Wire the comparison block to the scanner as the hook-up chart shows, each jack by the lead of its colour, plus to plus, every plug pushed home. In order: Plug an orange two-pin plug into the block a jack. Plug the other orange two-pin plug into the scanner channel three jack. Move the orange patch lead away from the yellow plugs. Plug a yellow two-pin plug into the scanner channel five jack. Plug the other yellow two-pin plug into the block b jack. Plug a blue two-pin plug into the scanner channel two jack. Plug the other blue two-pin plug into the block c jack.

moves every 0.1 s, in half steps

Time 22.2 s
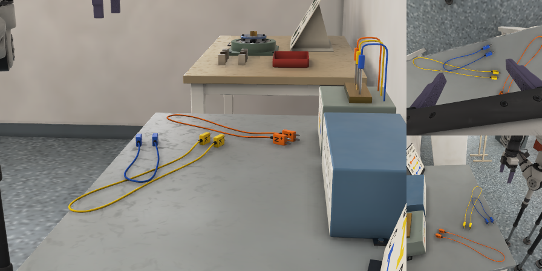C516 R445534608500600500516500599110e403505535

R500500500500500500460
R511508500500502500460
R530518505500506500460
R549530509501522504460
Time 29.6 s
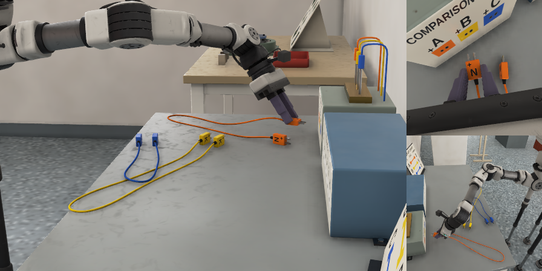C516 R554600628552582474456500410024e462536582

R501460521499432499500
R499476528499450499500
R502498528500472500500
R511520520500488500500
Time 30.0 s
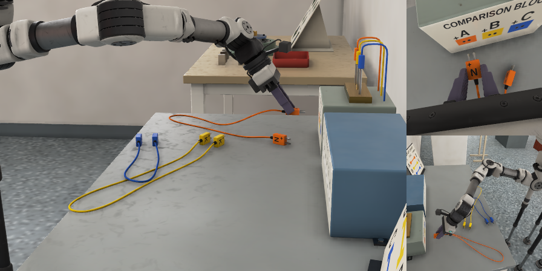C516 R554596633558581491486500401024e459533575

R520530506
R516522499
hold
R500500500
hold
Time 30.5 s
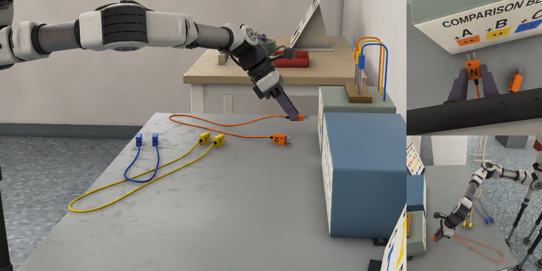C516 R557600633558581491486500401024e460536576

hold
R504500499
R509500498501498499500
R511500498
R513498496
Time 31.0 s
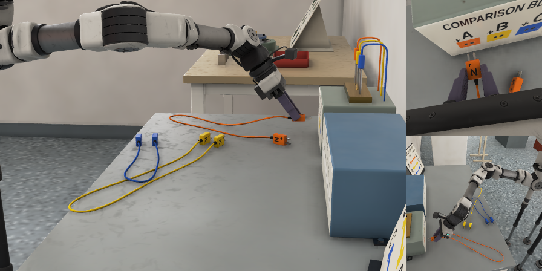C516 R558600633558581492487500401024e460537577

R513498499
R513500499
R513500499
R511500498
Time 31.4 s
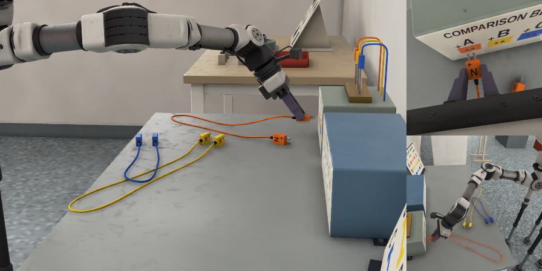C516 R561600632558581492487500401024e461538578

R510500499
R511500498
R511500498
R511500498
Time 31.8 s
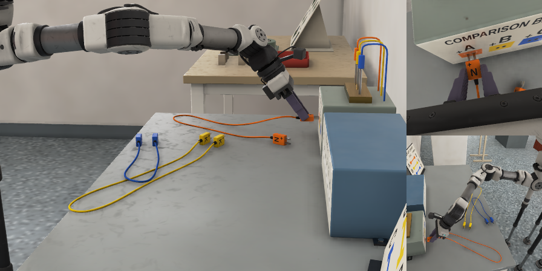C516 R563600632559581492487500401024e461539579

R510500499
R513500499
R514502498
R514502498
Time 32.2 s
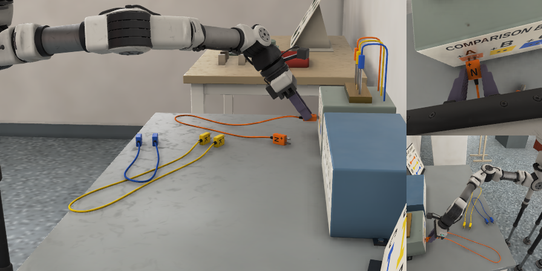C516 R565600632558581492487500401024e462539581

R517502498
R521502497
hold
hold
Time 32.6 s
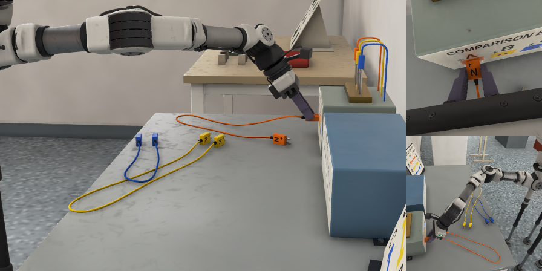C516 R567600632557582492487500401024e462540582

R514502498
R517502498
hold
hold
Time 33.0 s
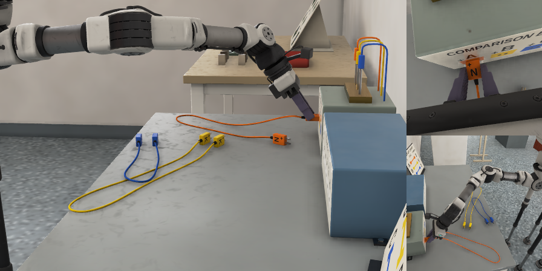C516 R567600632557582492487500401024e463540583

R507502499
R500502500
hold
R500502500
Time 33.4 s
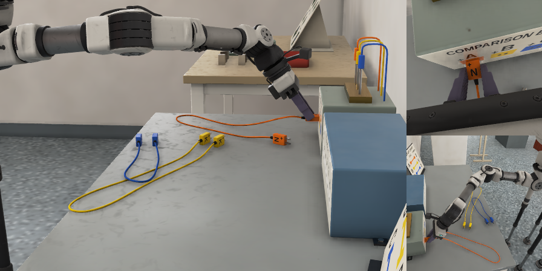C516 R566600632558581493487500401024e462540582

hold
hold
R500502500500500500520
hold
hold
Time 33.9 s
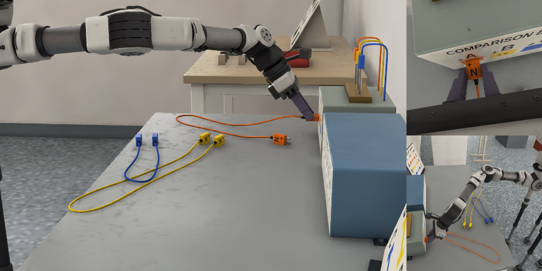C516 R566600632558581493487500401033e462540582

hold
R500498500
hold
R494490500
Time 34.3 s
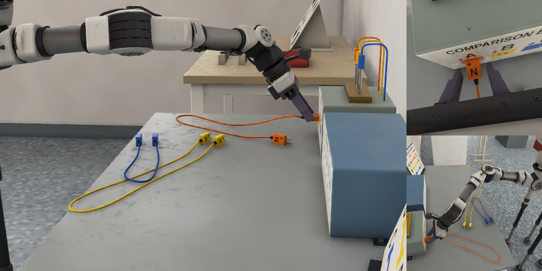C516 R566600632558581492487500401044e462540581

R486474499
R471458492500506500500
R453450478500518500500
R441458462499536501500
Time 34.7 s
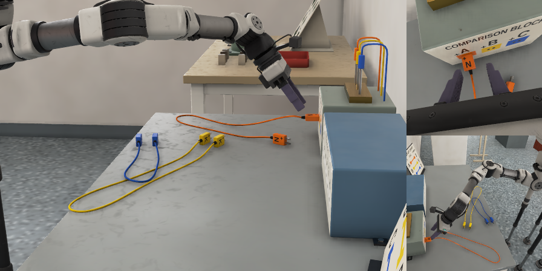C516 R559591629558581487478500402044e460534577

R436478445500552503500
R436502439501562504500
R437520438503564503500
R451530450501550501500
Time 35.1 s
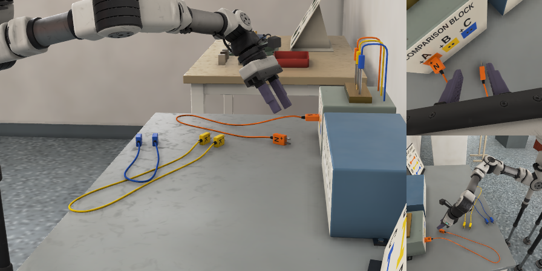C516 R546592617546582467440501420044e457529574

R472536469500526503500
R488532487
R496518496
hold
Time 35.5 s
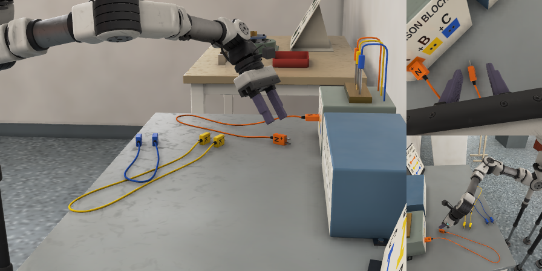C516 R543597614543583463435500424044e457531572

hold
hold
R491510487490500509500
R482520478480500516500
R485530481478500518500
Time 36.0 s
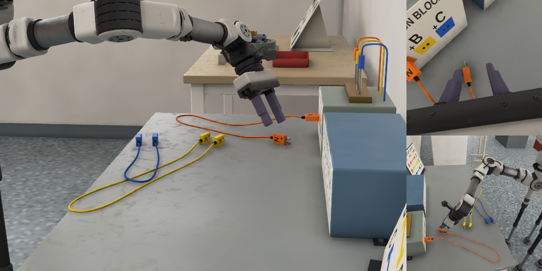C516 R541599612538582458436491424044e458531574

R491536487482500513500
R495526494490500509500
hold
hold
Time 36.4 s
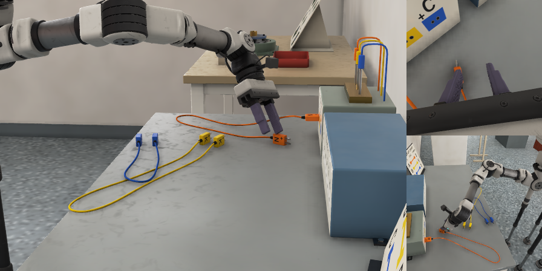C516 R540604610533581451437480425044e460533578

hold
R507502507
R514502515
R516504518
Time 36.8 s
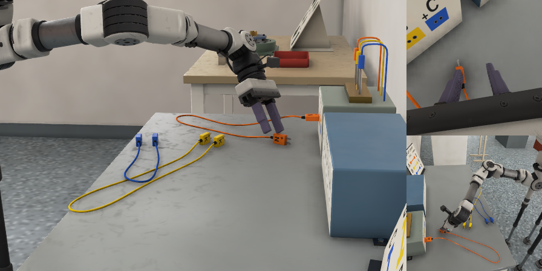C516 R542604611532581451437480425044e461534580

R515506519
R513508518
R512512516501500499500
R515516519507500493500
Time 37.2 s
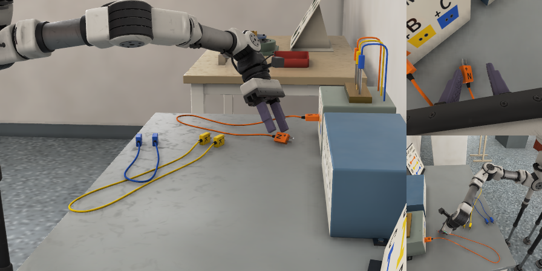C516 R545604615533581451436481425044e462536584

R515520522516500488500
R513524518522500482500
R507532510520500484500
R503524506512500489500
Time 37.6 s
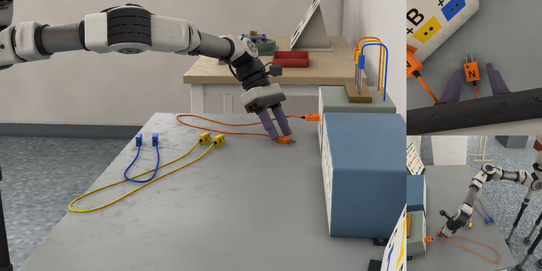C516 R547610619541583461435497424044e462539580

hold
R500500500501498499500
Re499492499
R500500500
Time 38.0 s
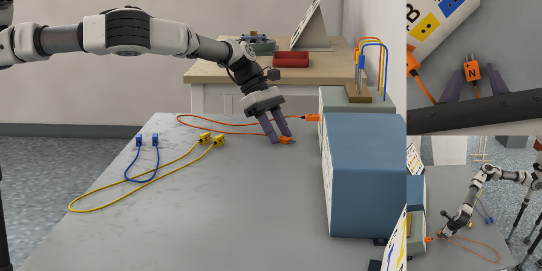C516 R547611619543583464435500424044e461539579

hold
R500500500500500500460
R500500500500500500460
R500500500500500500460
hold
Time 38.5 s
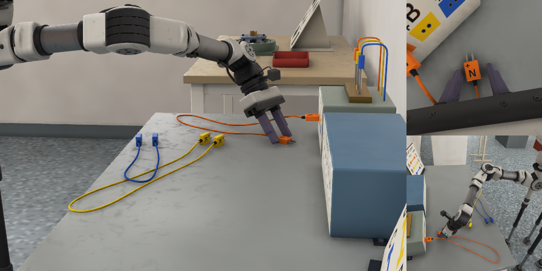C516 R547611619543583464435500424043e461538579

hold
R500500500500500500471
hold
hold
R500496500
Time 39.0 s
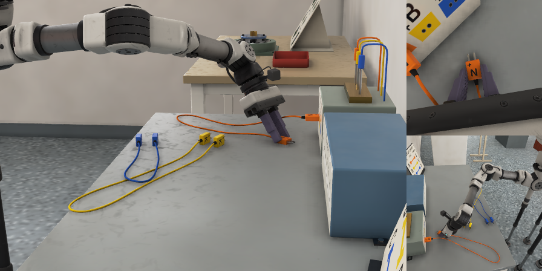C516 R547611619543583464436500424024e461538579

R500480500
R499458496
R496440481500498500500
R496434460500494500500
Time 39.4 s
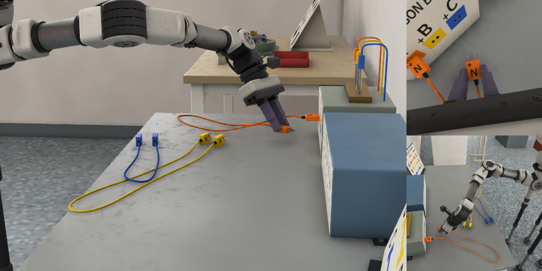C516 R547602616544582464436500423024e460534577

R493446425500486500500
R489466396500478500500
R485486378500472500500
R485494372500470500500
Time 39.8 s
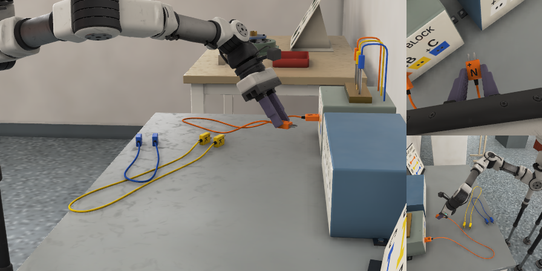C516 R544595595549582472450500413024e449528559

R484498371500470500500
R484498373499470499500
R484498373499470499500
R482500372500470500500
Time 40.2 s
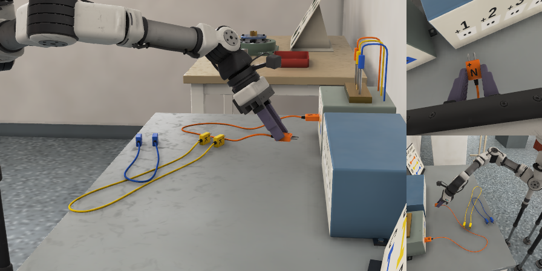C516 R540595568555581482470499405024e432528541

R482500372501472499500
R485500378501474499500
R499510395500484500500
R515522418500492500500
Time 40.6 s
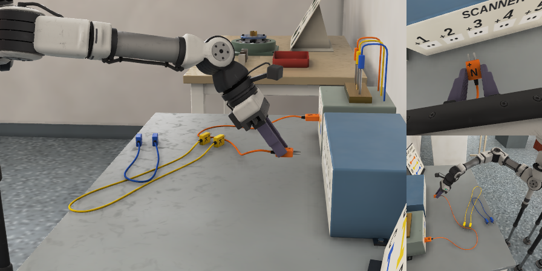C516 R539596545558581492485501401024e419533531

R526530452
R529528476
R519516494497500500500
R507506499
